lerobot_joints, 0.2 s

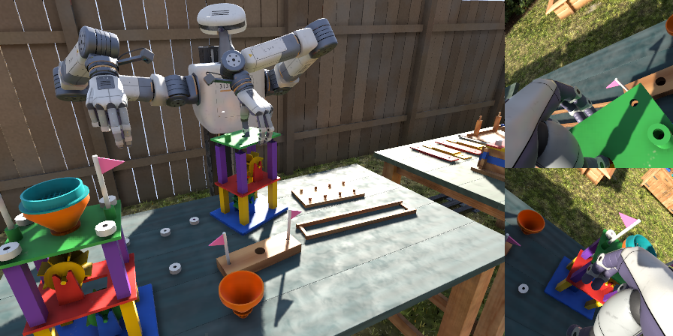R joints 129 75 -107 100 87 -75 25, 540 -420 343, 0 0 -100, 100 0 0, 53, tips 15 13 124, 24 80 125, 6 81 126, -10 40 66, -21 39 60. L joints 120 2 -102 98 84 -91 115, 492 -73 275, 1 -1 -100, -93 -36 0, 47, tips 14 -15 124, 24 -77 126, 6 -77 125, -10 -42 56, -22 -42 51. Torso joints 591. Base. Camera 1243 -389 529, -85 34 -40, 39 92 -4
{"right_j1.pos": 128.6, "right_j2.pos": 75.1, "right_j3.pos": -106.9, "right_j4.pos": 100.4, "right_j5.pos": 87.5, "right_j6.pos": -75.1, "right_j7.pos": 25.4, "right_grip.pos": 55, "right_thumb_x.pos": 15.2, "right_thumb_y.pos": 12.9, "right_thumb_z.pos": 124.3, "right_index_x.pos": 23.6, "right_index_y.pos": 80.3, "right_index_z.pos": 125.4, "right_middle_x.pos": 6.1, "right_middle_y.pos": 80.6, "right_middle_z.pos": 125.7, "right_ring_x.pos": -9.8, "right_ring_y.pos": 40.3, "right_ring_z.pos": 65.8, "right_little_x.pos": -21.3, "right_little_y.pos": 39.3, "right_little_z.pos": 59.8, "left_j1.pos": 119.5, "left_j2.pos": 2.1, "left_j3.pos": -102.0, "left_j4.pos": 98.4, "left_j5.pos": 83.9, "left_j6.pos": -90.9, "left_j7.pos": 115.2, "left_grip.pos": 49, "left_thumb_x.pos": 14.3, "left_thumb_y.pos": -15.3, "left_thumb_z.pos": 124.4, "left_index_x.pos": 23.8, "left_index_y.pos": -77.2, "left_index_z.pos": 125.5, "left_middle_x.pos": 5.9, "left_middle_y.pos": -77.4, "left_middle_z.pos": 125.2, "left_ring_x.pos": -9.8, "left_ring_y.pos": -42.0, "left_ring_z.pos": 56.2, "left_little_x.pos": -22.0, "left_little_y.pos": -42.0, "left_little_z.pos": 51.0, "t1.pos": 590.6, "forward.pos": 0.0, "left.pos": 0.0, "turn_left.pos": 0.0}

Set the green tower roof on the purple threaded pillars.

{"right_j1.pos": 128.6, "right_j2.pos": 75.1, "right_j3.pos": -106.9, "right_j4.pos": 100.4, "right_j5.pos": 87.5, "right_j6.pos": -75.1, "right_j7.pos": 25.4, "right_grip.pos": 55, "right_thumb_x.pos": 15.3, "right_thumb_y.pos": 13.0, "right_thumb_z.pos": 124.3, "right_index_x.pos": 23.6, "right_index_y.pos": 80.9, "right_index_z.pos": 125.4, "right_middle_x.pos": 6.1, "right_middle_y.pos": 81.2, "right_middle_z.pos": 125.7, "right_ring_x.pos": -9.8, "right_ring_y.pos": 40.3, "right_ring_z.pos": 65.9, "right_little_x.pos": -21.1, "right_little_y.pos": 39.3, "right_little_z.pos": 59.8, "left_j1.pos": 119.0, "left_j2.pos": 2.0, "left_j3.pos": -102.4, "left_j4.pos": 98.7, "left_j5.pos": 83.4, "left_j6.pos": -90.6, "left_j7.pos": 115.7, "left_grip.pos": 34, "left_thumb_x.pos": 16.0, "left_thumb_y.pos": -41.4, "left_thumb_z.pos": 118.5, "left_index_x.pos": 22.7, "left_index_y.pos": -63.5, "left_index_z.pos": 123.3, "left_middle_x.pos": 5.5, "left_middle_y.pos": -64.5, "left_middle_z.pos": 122.0, "left_ring_x.pos": -9.9, "left_ring_y.pos": -41.9, "left_ring_z.pos": 56.5, "left_little_x.pos": -21.5, "left_little_y.pos": -41.6, "left_little_z.pos": 51.3, "t1.pos": 590.6, "forward.pos": 0.1, "left.pos": 0.2, "turn_left.pos": 0.0}
